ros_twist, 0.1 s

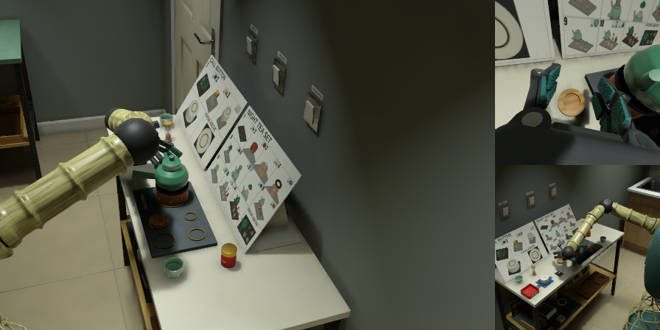R 819 102 66, 57 -58 -58, -72 -70 -1, 67. Base. Camera 125 -1215 1099, 51 65 -57, 82 -57 7

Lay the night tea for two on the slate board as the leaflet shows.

twist: {linear: {x: -0.004, y: -0.002, z: -0.037}, angular: {x: 0.00, y: 0.00, z: 0.00}}
gripper: {position: 0.067}
cmd_vel: {linear: {x: 0.000, y: 0.000}, angular: {z: 0.00}}
